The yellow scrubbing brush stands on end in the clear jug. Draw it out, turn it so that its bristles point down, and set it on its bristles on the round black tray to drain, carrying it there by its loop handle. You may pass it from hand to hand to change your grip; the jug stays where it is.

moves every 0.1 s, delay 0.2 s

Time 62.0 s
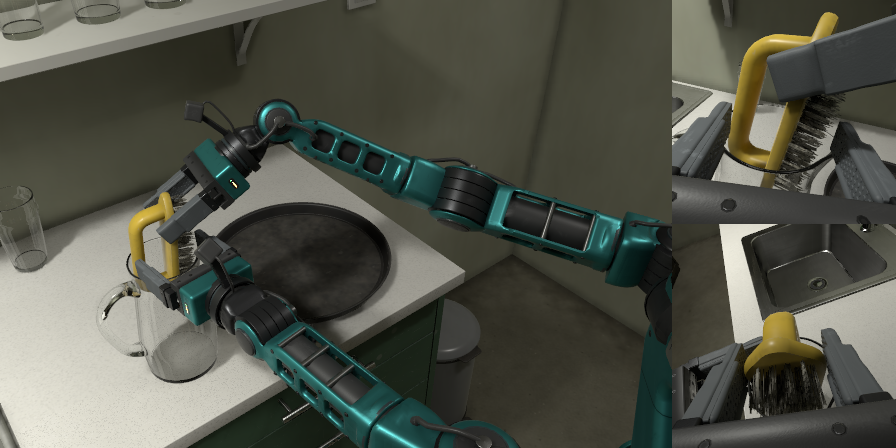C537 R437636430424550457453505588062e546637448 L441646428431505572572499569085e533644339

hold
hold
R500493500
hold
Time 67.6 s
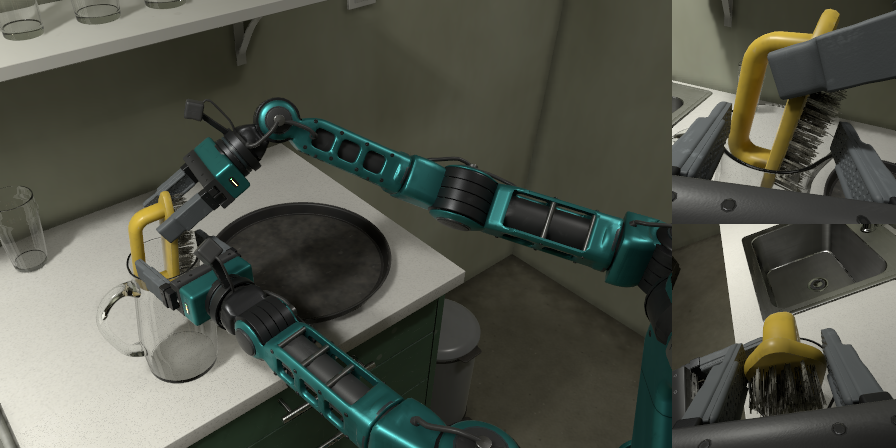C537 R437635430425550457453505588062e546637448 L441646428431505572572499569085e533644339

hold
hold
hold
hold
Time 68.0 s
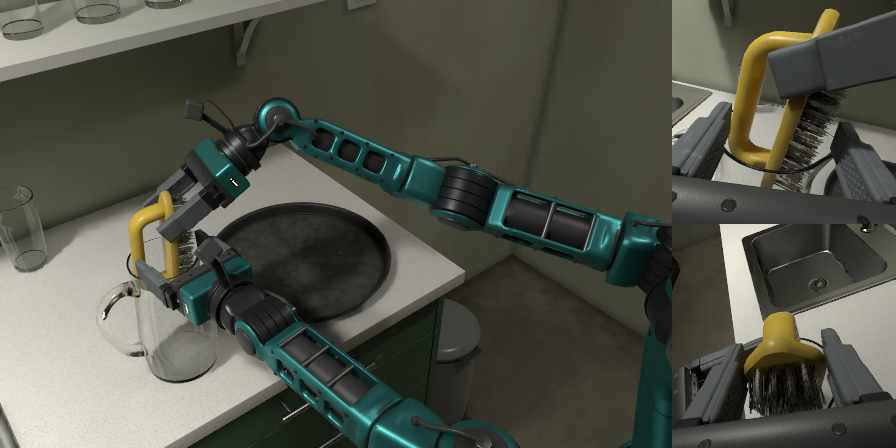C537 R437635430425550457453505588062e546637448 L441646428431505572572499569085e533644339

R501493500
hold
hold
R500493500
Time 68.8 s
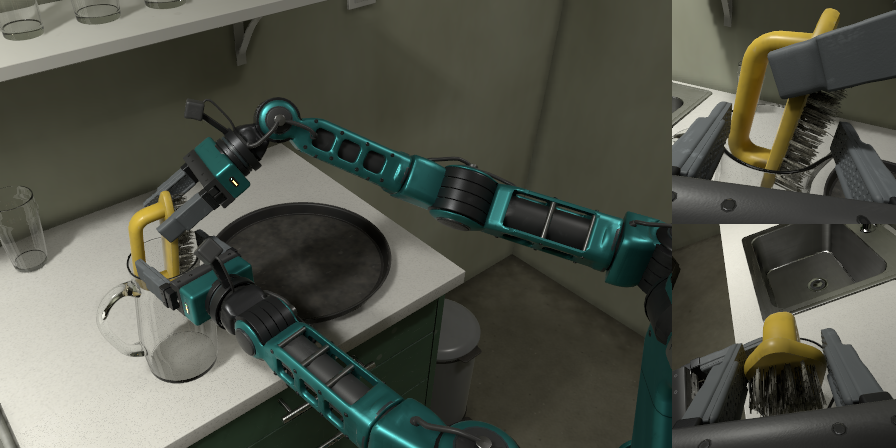C537 R437635430424550457453505588062e546637448 L441646428431505572572499569085e533644339

hold
hold
hold
hold
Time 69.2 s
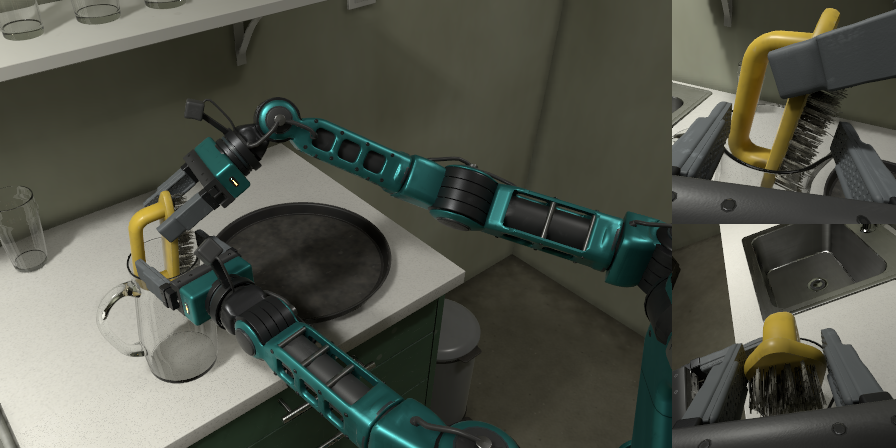C537 R438635430424550457453505588062e546637448 L441646428431505572572499569085e533644339

hold
hold
hold
R500493500
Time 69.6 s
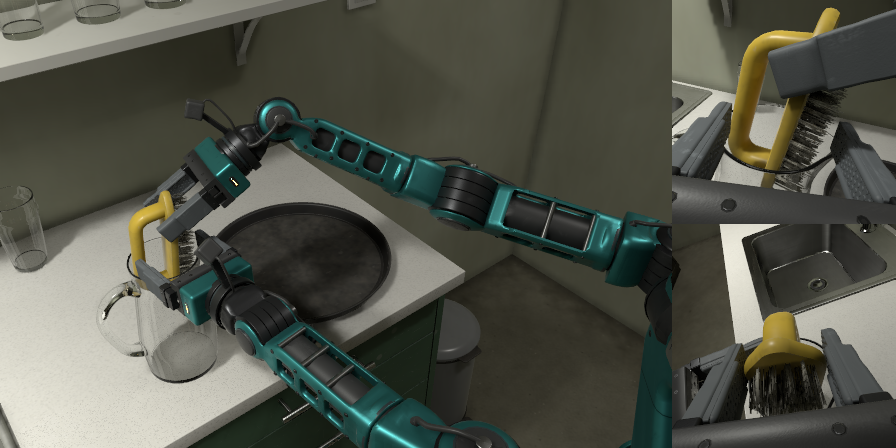C537 R438635430424550457453505588062e546637448 L441646428431505572572499569085e533644339

hold
hold
hold
hold
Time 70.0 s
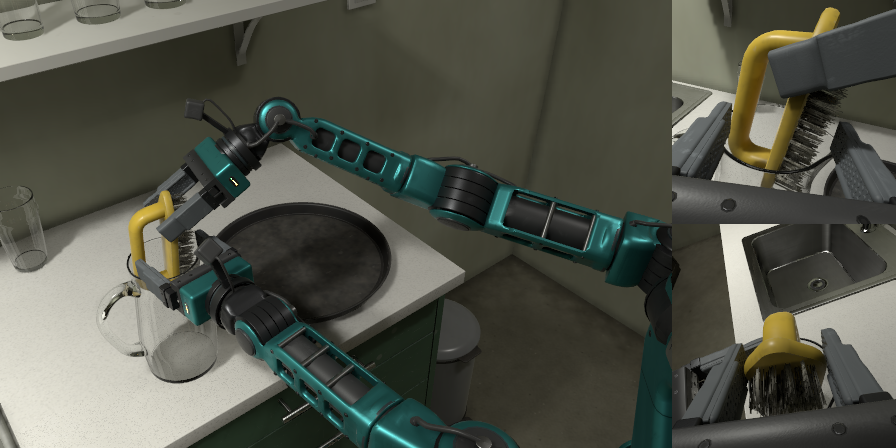C537 R438635430425550457453505588062e546637448 L441646428431505572572499569085e533644339

hold
hold
hold
hold
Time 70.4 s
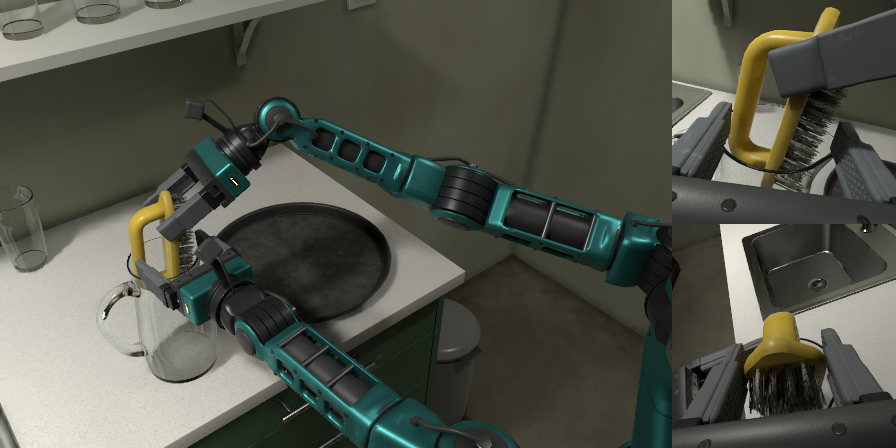C537 R438635430425550457453505588062e546637448 L441646428431505572573499569085e533644339

hold
hold
hold
hold
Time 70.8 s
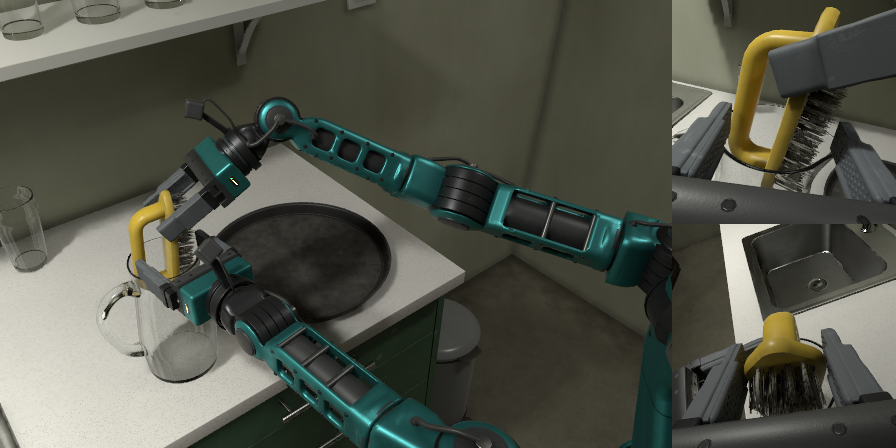C537 R438635430425550457453505588062e546637448 L441646428431505572573499569085e533644339

hold
hold
hold
R500493500
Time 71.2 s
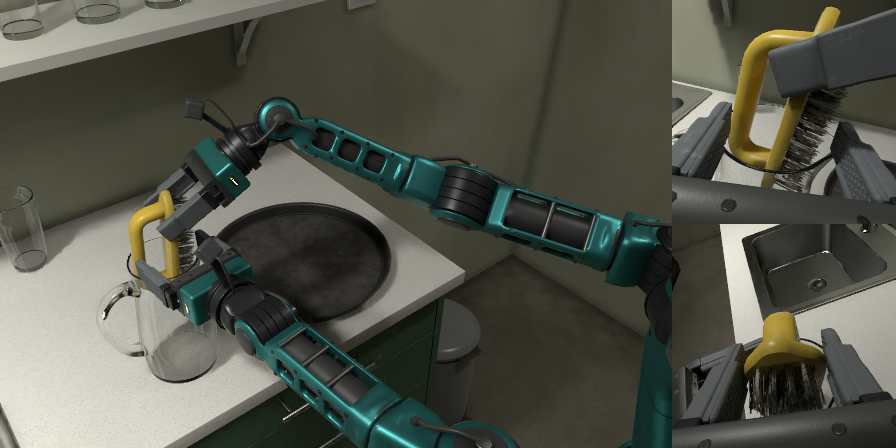C537 R438635430425550457453505588062e546637448 L441646428431505572573499569085e533644339

hold
hold
hold
hold
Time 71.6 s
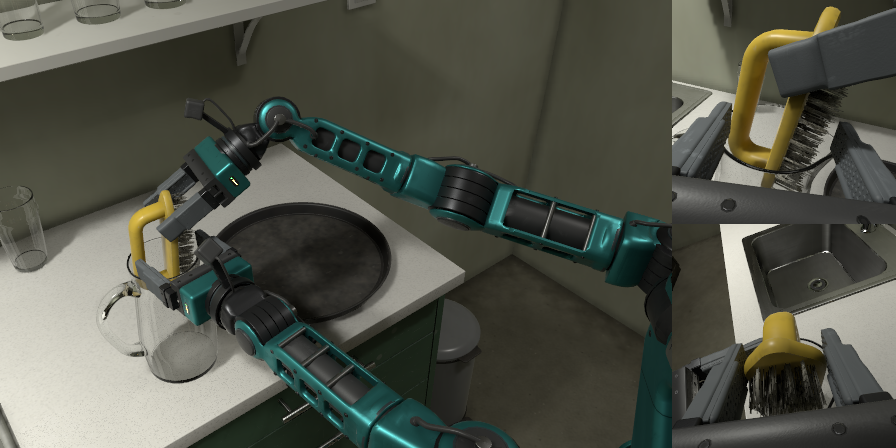C537 R438635430425550457453505588062e546637448 L441646428431505572573499569085e533644339

hold
hold
hold
hold
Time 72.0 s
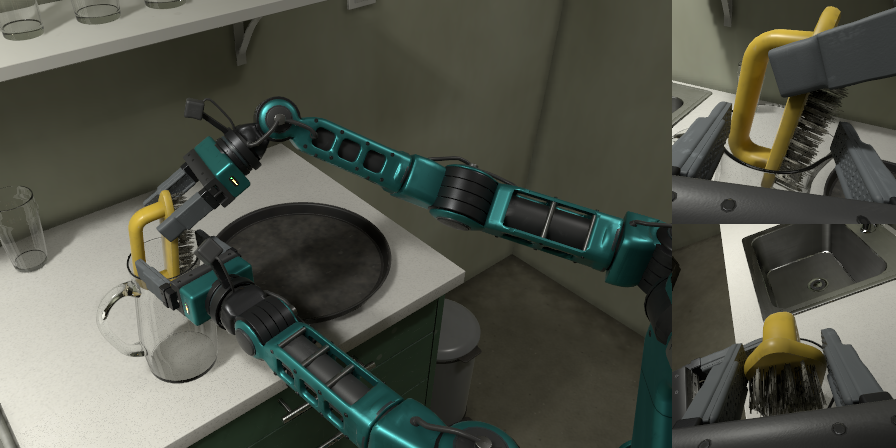C537 R438635430425550457453505588062e546637448 L441646428431505572573499569085e533644339

hold
hold
R501493501
hold
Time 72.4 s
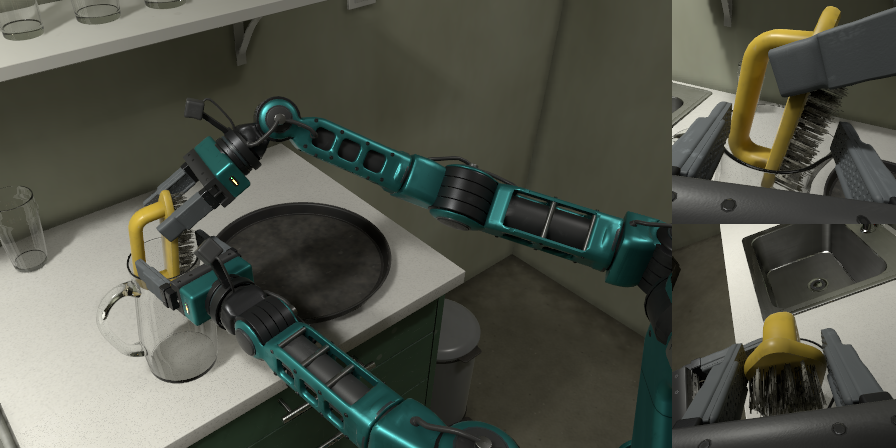C537 R438635430425550457453505588062e546637448 L441646428431505572573499569085e533644339

hold
hold
R500493500
hold
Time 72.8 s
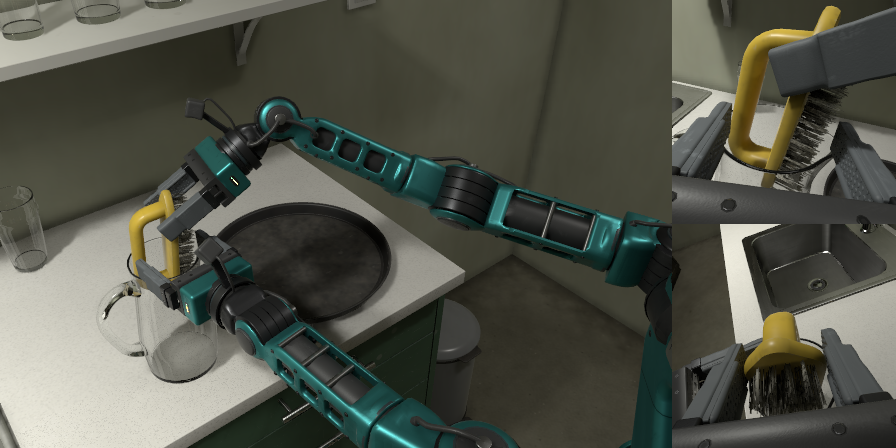C537 R438635430424550457453505588062e546637449 L441646429431505572573499569085e533644339

hold
hold
hold
R501493500
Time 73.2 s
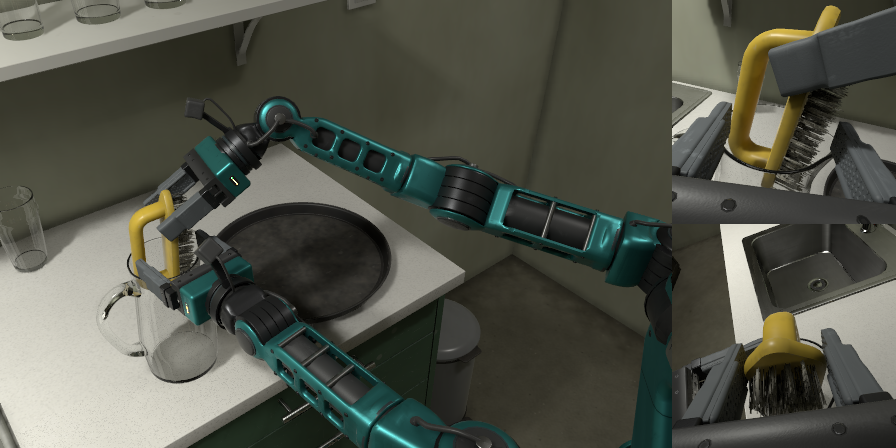C537 R438635430425550457453505588062e546637448 L441646429431505572573499569085e533644339

hold
hold
hold
hold
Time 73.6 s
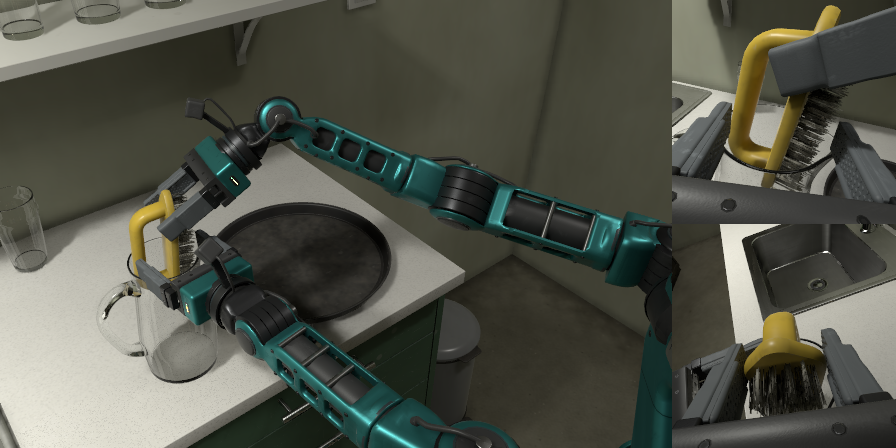C537 R438635430424550457453505588062e546637449 L441646429431505573573499569085e533644339

hold
hold
hold
hold
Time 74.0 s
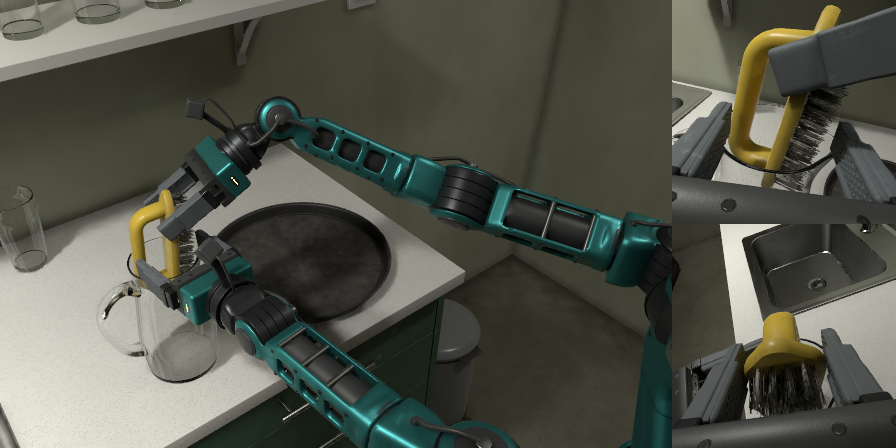C537 R438635430424550457453505588062e546637449 L441646429431505573573499569085e533644339

hold
R500493500
hold
hold
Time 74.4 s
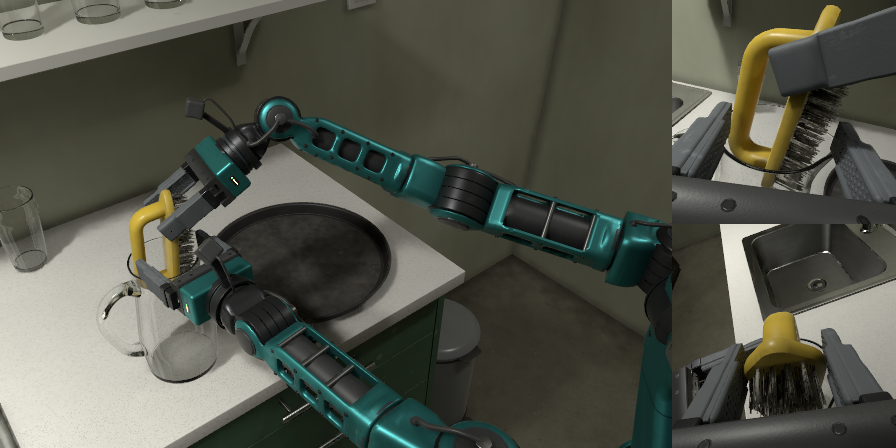C537 R438635430425550457453505588062e546637449 L441646429431505573573499569085e533644339

hold
hold
hold
hold
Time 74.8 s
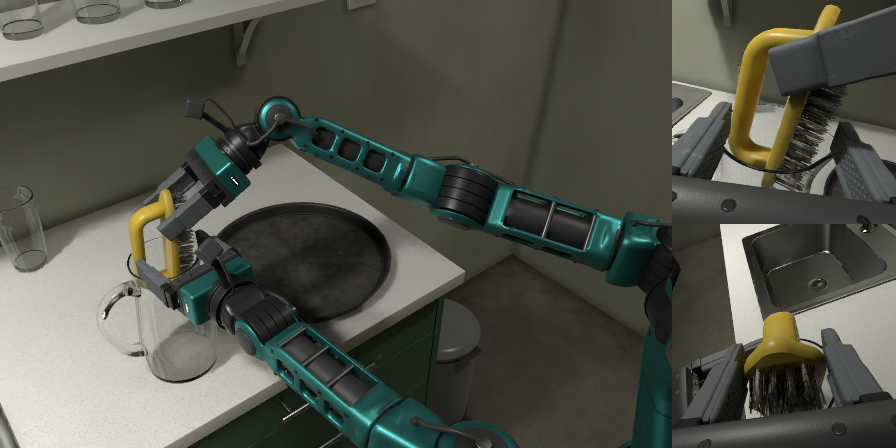C537 R438635430425550457453505588062e546637448 L441646429431505573573499569085e533644339

R500493500
hold
hold
hold
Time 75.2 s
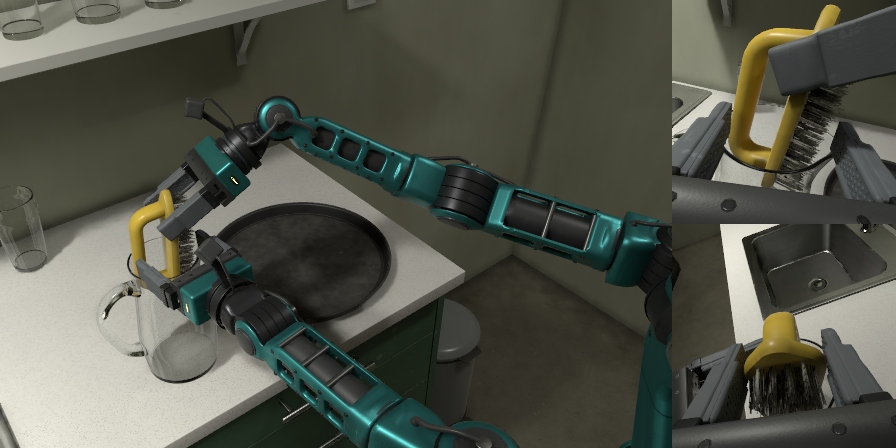C537 R438635430425550457453505588062e546637448 L441646429431505573573499569085e533644339

hold
hold
hold
hold
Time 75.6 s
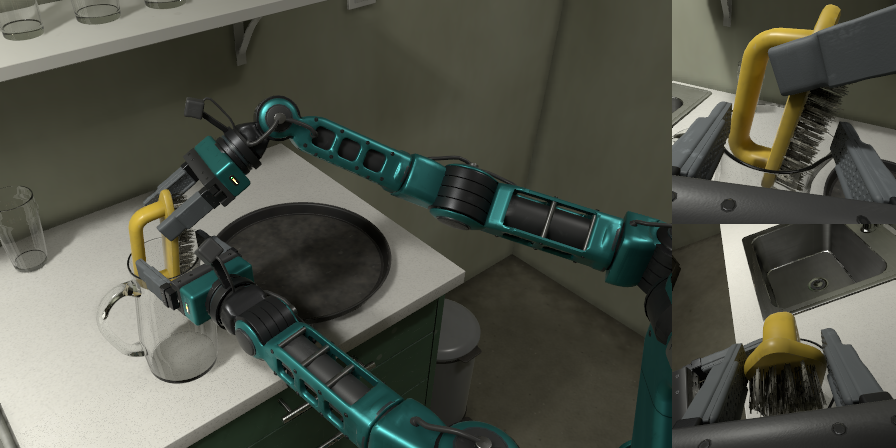C537 R438635430425550457453505588062e546637448 L441646429431505573573499569085e533644339

hold
R500493500
hold
hold
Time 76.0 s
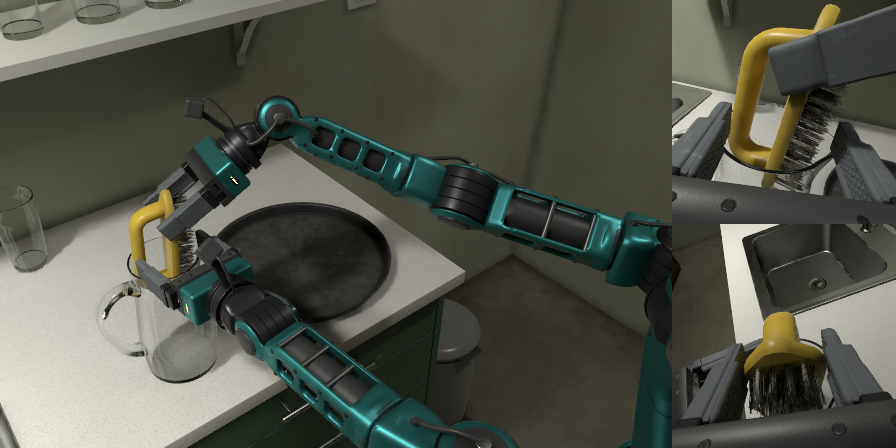C537 R438635430425550457453505588062e546636448 L441646429431505573573499569085e533644339

hold
hold
hold
hold
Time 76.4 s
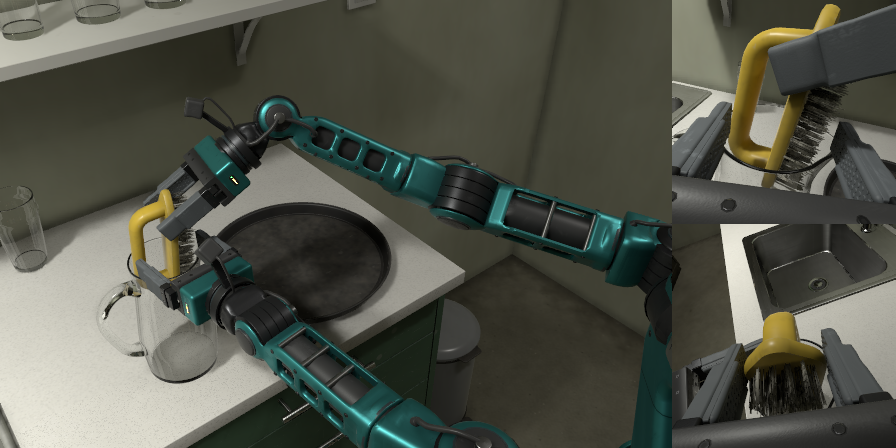C537 R438635430425550457453505588062e546636448 L441646429431505573573499569085e533644339

hold
hold
hold
hold
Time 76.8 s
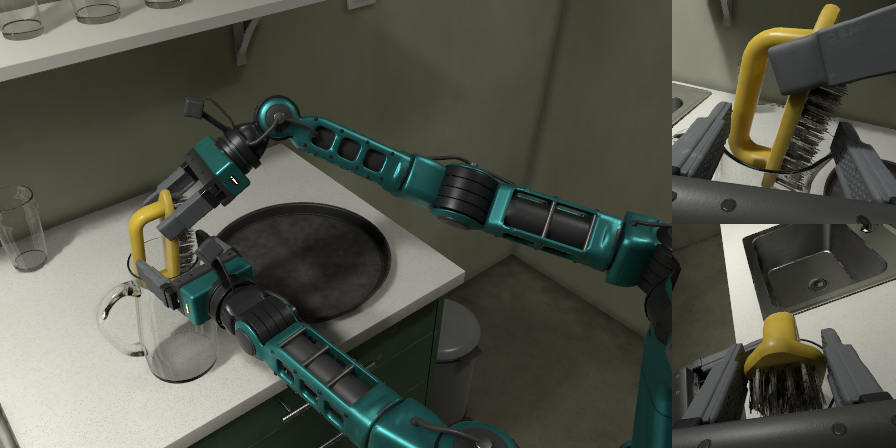C537 R438635430425550457453505588062e546636448 L441646429431505573573499569085e533644339

hold
R500493500
hold
hold
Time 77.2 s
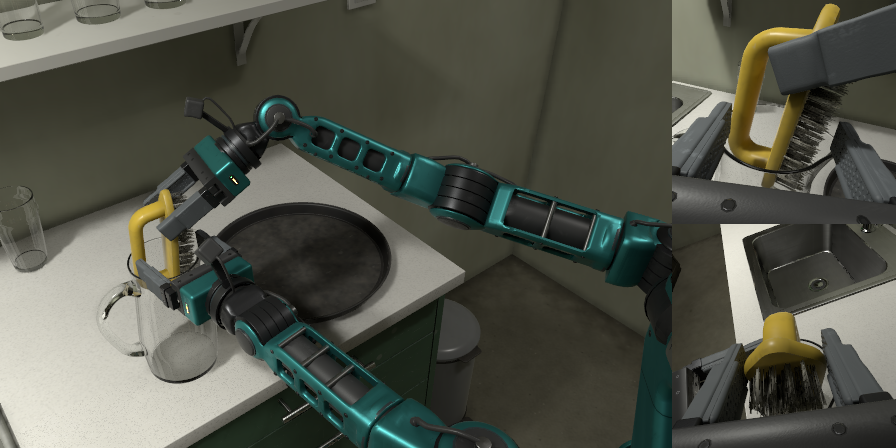C537 R438634430425550457453505588062e546636448 L441646429431505573573499569085e533644339

hold
hold
hold
hold
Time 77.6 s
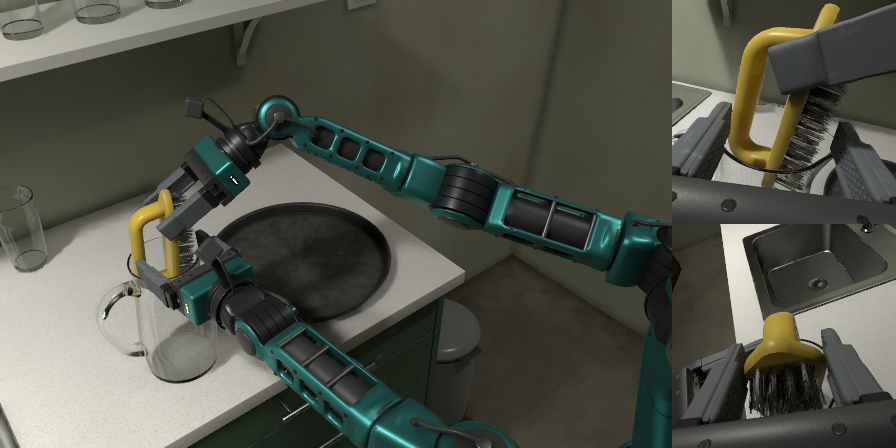C537 R438634430425550457453505588062e546636448 L441646429431505573573499569085e533644339

hold
hold
hold
hold
